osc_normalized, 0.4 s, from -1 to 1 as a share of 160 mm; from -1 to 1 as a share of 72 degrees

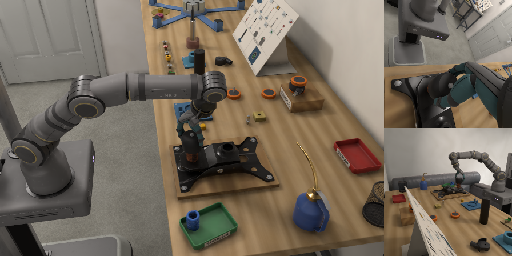R 506 -45 128, 13 -17 -98, -60 77 -21, 56, tips 12 5 104, 21 74 105, 6 75 105. Base. Camera 392 -816 817, 11 76 -64, 99 -15 -1

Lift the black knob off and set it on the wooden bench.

[-0.001, -0.001, 0.012, 0.001, 0.002, 0.051, -0.03, 0.008, -0.003, 0.000, 0.000, 0.000, 0.000, 0.000, 0.000, 0.000, 0.000, 0.000, 0.000]
